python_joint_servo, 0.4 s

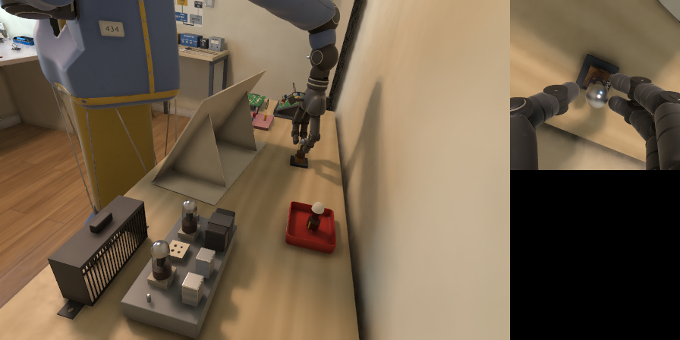R joints 108 -13 -109 79 -71 21 33, 689 336 881, 0 0 -100, -87 49 0, 37, tips 0 -31 176, 15 28 178, -15 29 178. Torso joints 597. Camera 1163 -349 1251, -60 61 -52, 65 75 12
arm.servo_j([1.880, -0.232, -1.900, 1.384, -1.231, 0.361, 0.571])
arm.gripper.move(0.037)
arm.move_thumb(0.000, -0.031, 0.176)
arm.move_index(0.015, 0.028, 0.178)
arm.move_middle(-0.015, 0.029, 0.178)
torso.move(0.597)

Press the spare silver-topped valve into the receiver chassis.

arm.gripper.move(0.022)
arm.move_thumb(0.000, -0.024, 0.176)
arm.move_index(0.015, 0.018, 0.178)
arm.move_middle(-0.015, 0.021, 0.178)
